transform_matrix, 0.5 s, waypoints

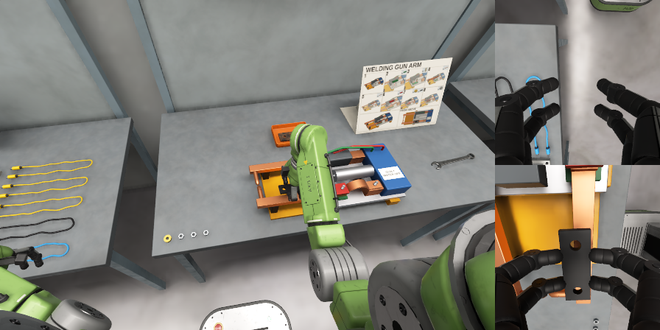R 476 -222 120, 1 1 -100, -100 -1 -1, 26, tips 18 -22 130, 18 20 130, -18 20 130, -18 -22 130. L 304 532 165, 0 0 -100, -100 -1 0, 45, tips 19 31 146, 18 -31 146, -18 -31 147, -18 31 146. Base. Head -9 54. Camera 104 -10 821, 57 -9 -81, -15 -99 0
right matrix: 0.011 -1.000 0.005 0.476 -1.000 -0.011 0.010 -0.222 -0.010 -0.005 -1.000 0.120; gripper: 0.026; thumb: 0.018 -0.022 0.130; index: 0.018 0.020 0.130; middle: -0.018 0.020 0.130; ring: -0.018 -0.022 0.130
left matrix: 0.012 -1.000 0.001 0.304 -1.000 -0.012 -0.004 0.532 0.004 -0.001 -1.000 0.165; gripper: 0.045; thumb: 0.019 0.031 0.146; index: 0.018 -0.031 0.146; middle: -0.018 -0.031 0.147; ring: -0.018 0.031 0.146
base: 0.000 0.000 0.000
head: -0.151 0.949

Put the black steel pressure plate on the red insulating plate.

right matrix: 0.001 -1.000 0.001 0.467 -1.000 -0.001 0.000 -0.360 0.000 -0.001 -1.000 0.134; gripper: 0.012; thumb: 0.018 -0.012 0.124; index: 0.018 0.002 0.120; middle: -0.018 0.002 0.120; ring: -0.018 -0.002 0.120
left matrix: 0.013 -1.000 0.001 0.304 -1.000 -0.013 0.000 0.532 0.000 -0.001 -1.000 0.165; gripper: 0.046; index: 0.018 -0.032 0.146
base: 0.000 0.001 0.000
head: -0.146 0.949
